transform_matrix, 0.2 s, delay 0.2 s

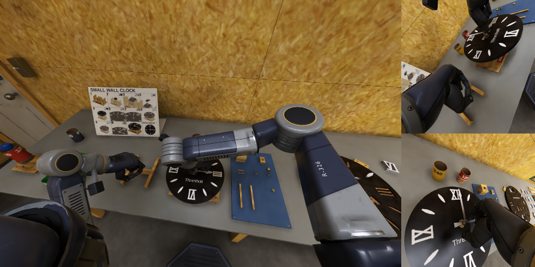R 400 74 130, -8 8 -99, 78 -61 -11, 2, tips 18 34 106, 18 57 108, 6 45 63, -10 43 56, -22 42 51. L 331 303 144, 0 0 -100, -82 57 0, 0, tips 17 -40 105, 19 -51 108, 7 -44 68, -10 -41 60, -22 -40 55. Base. Camera 113 14 633, 70 10 -70, 15 -99 0
right matrix: 0.617 0.783 -0.080 0.400 0.787 -0.612 0.083 0.074 0.016 -0.114 -0.993 0.130; gripper: 0.002; thumb: 0.018 0.034 0.106; index: 0.018 0.057 0.108; middle: 0.006 0.045 0.063; ring: -0.010 0.043 0.056; little: -0.022 0.042 0.051
left matrix: -0.568 -0.823 0.002 0.331 -0.823 0.568 -0.004 0.303 0.003 -0.004 -1.000 0.144; gripper: 0.000; thumb: 0.017 -0.040 0.105; index: 0.019 -0.051 0.108; middle: 0.007 -0.044 0.068; ring: -0.010 -0.041 0.060; little: -0.022 -0.040 0.055
base: 0.000 0.000 0.000

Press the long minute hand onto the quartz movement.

right matrix: 0.604 0.796 -0.026 0.401 0.797 -0.604 0.029 0.074 0.008 -0.038 -0.999 0.128; gripper: 0.000; thumb: 0.018 0.041 0.103; index: 0.020 0.051 0.105; ring: -0.011 0.043 0.056; little: -0.022 0.042 0.052
left matrix: -0.568 -0.823 0.002 0.331 -0.823 0.568 -0.003 0.303 0.001 -0.003 -1.000 0.144; gripper: 0.001; thumb: 0.017 -0.041 0.105; index: 0.020 -0.049 0.107; middle: 0.007 -0.044 0.067; little: -0.021 -0.040 0.054
